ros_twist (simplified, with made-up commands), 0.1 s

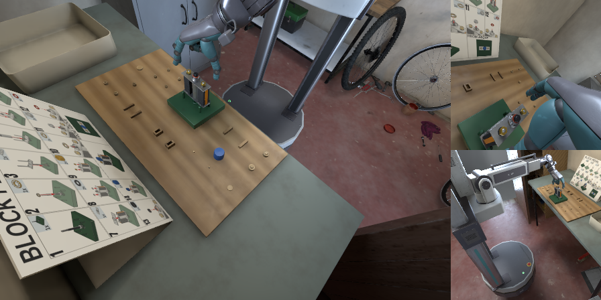R 662 -43 965, 1 0 -100, 22 -98 0, 93, tips 16 -9 122, 23 103 119, 6 104 123, -8 31 78, -18 32 70. Base. Camera 1009 247 1325, -46 -21 -86, -57 81 11

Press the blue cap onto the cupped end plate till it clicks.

twist: {linear: {x: 0.026, y: 0.039, z: 0.031}, angular: {x: 0.00, y: 0.00, z: 0.04}}
gripper: {position: 0.089}
thumb: {thumb_x: 0.002, thumb_y: 0.035, thumb_z: -0.001}
index: {index_x: -0.001, index_y: -0.032, index_z: 0.011}
middle: {middle_x: 0.000, middle_y: -0.037, middle_z: -0.002}
ring: {ring_x: 0.000, ring_y: 0.000, ring_z: 0.000}
little: {little_x: 0.000, little_y: 0.000, little_z: 0.000}
cmd_vel: {linear: {x: 0.000, y: 0.000}, angular: {z: 0.00}}
